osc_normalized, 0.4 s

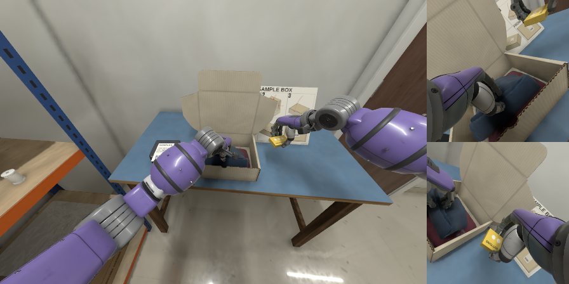R 570 -313 170, 12 -1 -99, 97 24 11, 39, tips 14 18 124, 21 73 125, 4 72 125, -13 72 122. L 585 -102 82, 11 -6 -99, -88 47 -13, 15, tips 16 -32 124, 21 -64 126, 4 -62 126, -12 -58 122. Base. Head -6 41. Camera 166 -9 532, 75 -8 -65, -10 -99 0

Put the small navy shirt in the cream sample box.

[0.000, 0.000, 0.000, 0.000, 0.000, 0.000, 0.49, 0.000, 0.000, 0.000, 0.000, 0.000, 0.000, 0.000, 0.000, 0.000, 0.000, 0.000, 0.000, -0.007, -0.003, 0.002, -0.003, 0.006, -0.002, 0.63, -0.005, 0.048, 0.012, 0.001, -0.059, 0.013, 0.000, -0.030, 0.008, -0.001, -0.021, 0.004, 0.000, 0.000, 0.000, 0.000, 0.000]
